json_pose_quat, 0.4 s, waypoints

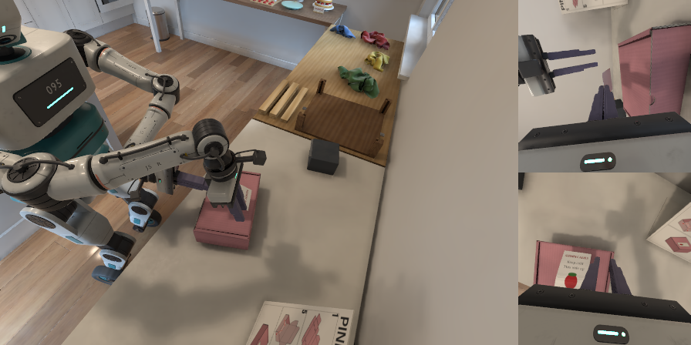R 687 -159 174, 24 1 -97, 3 -100 0, 24. L 594 -87 163, 98 3 -17, -17 0 -99, 0. Base. Camera 747 -482 740, -5 64 -77, 98 16 8
{"right": {"position": [0.687, -0.159, 0.174], "rotation": [0.001, -0.992, -0.014, -0.122], "gripper": 0.024}, "left": {"position": [0.594, -0.087, 0.163], "rotation": [0.463, -0.549, 0.533, -0.447], "gripper": 0.000}, "base": [0.000, 0.000, 0.000]}

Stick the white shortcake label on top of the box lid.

{"right": {"position": [0.686, -0.158, 0.174]}, "left": {"position": [0.595, -0.086, 0.163], "rotation": [0.462, -0.549, 0.534, -0.447]}}
